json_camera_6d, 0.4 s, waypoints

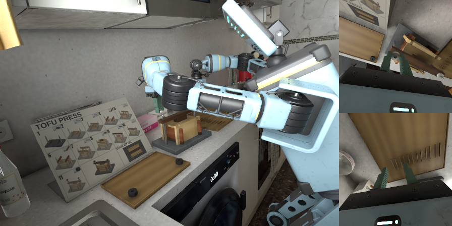R 188 -103 1339, 11 95 29, 67 15 -73, 42. L -46 -18 959, 12 95 30, 53 -32 79, 23. Base. Camera 459, -11 -95 -29
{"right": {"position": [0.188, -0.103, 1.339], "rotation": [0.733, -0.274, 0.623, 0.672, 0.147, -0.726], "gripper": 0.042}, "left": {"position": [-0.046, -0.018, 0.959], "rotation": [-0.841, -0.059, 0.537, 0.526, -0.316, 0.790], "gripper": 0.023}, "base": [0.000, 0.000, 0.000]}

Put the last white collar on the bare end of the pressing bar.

{"right": {"position": [0.188, -0.103, 1.339], "rotation": [0.733, -0.274, 0.623, 0.672, 0.147, -0.726], "gripper": 0.042}, "left": {"position": [-0.036, -0.008, 0.955], "rotation": [-0.840, -0.051, 0.540, 0.527, -0.314, 0.790], "gripper": 0.000}, "base": [0.000, 0.000, 0.000]}
